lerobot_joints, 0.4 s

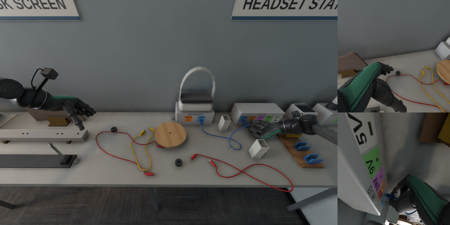R joints 61 57 -72 44 142 -64 88, 595 -408 43, 58 81 -4, -9 2 -100, 0, tips 14 37 124, 16 58 126, 7 45 63, -10 43 56, -22 42 51. L joints 88 85 -84 108 93 -55 44, 489 319 178, -12 -49 -87, -96 -18 23, 96, tips 15 12 123, 21 -106 124, 4 -106 125, -13 -107 122, -28 -104 102. Torso joints 261. Base. Head 0 35. Camera 133 -1 522, 75 0 -66, 0 -100 0
{"right_j1.pos": 60.6, "right_j2.pos": 56.8, "right_j3.pos": -71.9, "right_j4.pos": 43.6, "right_j5.pos": 141.9, "right_j6.pos": -63.9, "right_j7.pos": 88.4, "right_grip.pos": 0, "right_thumb_x.pos": 14.1, "right_thumb_y.pos": 36.7, "right_thumb_z.pos": 123.6, "right_index_x.pos": 15.7, "right_index_y.pos": 57.7, "right_index_z.pos": 125.5, "right_middle_x.pos": 6.6, "right_middle_y.pos": 44.9, "right_middle_z.pos": 63.0, "right_ring_x.pos": -9.8, "right_ring_y.pos": 43.2, "right_ring_z.pos": 55.7, "right_little_x.pos": -22.1, "right_little_y.pos": 41.5, "right_little_z.pos": 50.9, "left_j1.pos": 87.5, "left_j2.pos": 84.9, "left_j3.pos": -83.6, "left_j4.pos": 108.1, "left_j5.pos": 93.4, "left_j6.pos": -54.6, "left_j7.pos": 44.2, "left_grip.pos": 100, "left_thumb_x.pos": 15.1, "left_thumb_y.pos": 12.0, "left_thumb_z.pos": 123.1, "left_index_x.pos": 21.1, "left_index_y.pos": -105.7, "left_index_z.pos": 124.2, "left_middle_x.pos": 4.0, "left_middle_y.pos": -106.2, "left_middle_z.pos": 125.3, "left_ring_x.pos": -12.5, "left_ring_y.pos": -106.9, "left_ring_z.pos": 121.5, "left_little_x.pos": -28.1, "left_little_y.pos": -104.4, "left_little_z.pos": 102.2, "t1.pos": 260.5, "forward.pos": 0.0, "left.pos": 0.0, "turn_left.pos": 0.0, "pan.pos": 0.1, "tilt.pos": 35.1}

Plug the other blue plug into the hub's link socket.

{"right_j1.pos": 62.4, "right_j2.pos": 53.9, "right_j3.pos": -71.7, "right_j4.pos": 39.5, "right_j5.pos": 141.2, "right_j6.pos": -65.0, "right_j7.pos": 88.3, "right_grip.pos": 1, "right_thumb_x.pos": 19.9, "right_thumb_y.pos": 63.5, "right_thumb_z.pos": 111.4, "right_index_x.pos": 22.6, "right_index_y.pos": 26.8, "right_index_z.pos": 109.7, "right_middle_x.pos": 6.6, "right_middle_y.pos": 44.9, "right_middle_z.pos": 62.9, "right_ring_x.pos": -9.9, "right_ring_y.pos": 43.4, "right_ring_z.pos": 55.4, "right_little_x.pos": -21.0, "right_little_y.pos": 41.5, "right_little_z.pos": 51.1, "left_j1.pos": 87.4, "left_j2.pos": 84.7, "left_j3.pos": -83.7, "left_j4.pos": 107.7, "left_j5.pos": 93.5, "left_j6.pos": -54.6, "left_j7.pos": 44.0, "left_grip.pos": 100, "left_thumb_x.pos": 15.1, "left_thumb_y.pos": 12.0, "left_thumb_z.pos": 123.1, "left_index_x.pos": 21.1, "left_index_y.pos": -105.7, "left_index_z.pos": 124.2, "left_middle_x.pos": 4.0, "left_middle_y.pos": -106.2, "left_middle_z.pos": 125.3, "left_ring_x.pos": -12.5, "left_ring_y.pos": -106.9, "left_ring_z.pos": 121.5, "left_little_x.pos": -28.1, "left_little_y.pos": -104.4, "left_little_z.pos": 102.2, "t1.pos": 260.8, "forward.pos": 0.1, "left.pos": 0.0, "turn_left.pos": 0.0, "pan.pos": 0.0, "tilt.pos": 35.1}
